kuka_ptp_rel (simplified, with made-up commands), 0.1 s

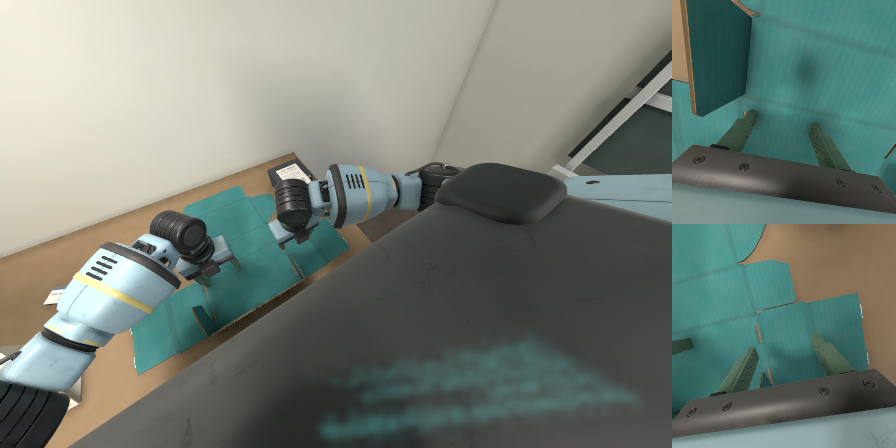R joints 70 36 -71 109 46 -90 68, 471 -155 59, 27 -2 -96, -4 -100 1, 75. L joints 75 13 -73 73 57 -89 54, 514 58 15, 0 0 -100, -4 -100 0, 74. Torso joints 474. Base. Camera 125 -43 586, 48 -35 -80, -59 -81 0

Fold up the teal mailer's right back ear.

R: PTP_REL {A1 1.07, A2 -0.07, A3 0.83, A4 -5.28, A5 3.42, A6 0.15, A7 -4.90}
L: GRIP(74.8)
